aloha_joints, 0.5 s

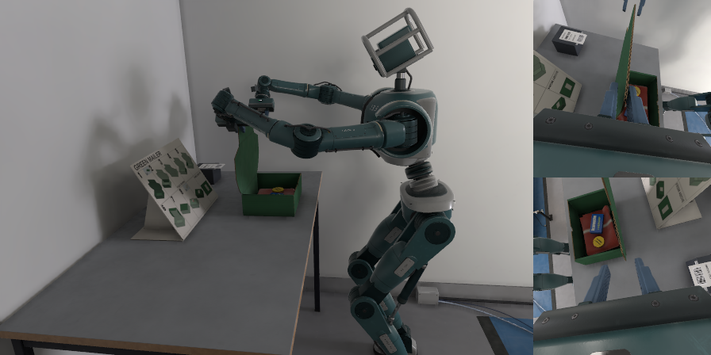R joints 101 40 -88 53 128 -90 -71, 592 -236 282, 3 62 -79, 100 -3 1, 41. L joints 88 26 -58 52 118 -88 -60, 599 97 325, -2 -82 -57, -100 2 0, 15. Torso joints 359. Base. Camera 232 1535 600, 18 -94 -30, -98 -17 -5
[1.531, 0.456, -1.005, 0.914, 2.066, -1.541, -1.049, 0.14, 1.761, 0.696, -1.540, 0.924, 2.232, -1.567, -1.244, 0.37, 0.359, 0.000, 0.000, 0.000]

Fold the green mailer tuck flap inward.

[1.532, 0.456, -1.005, 0.915, 2.066, -1.541, -1.048, 0.08, 1.761, 0.696, -1.540, 0.924, 2.232, -1.568, -1.244, 0.37, 0.359, 0.000, 0.000, 0.000]
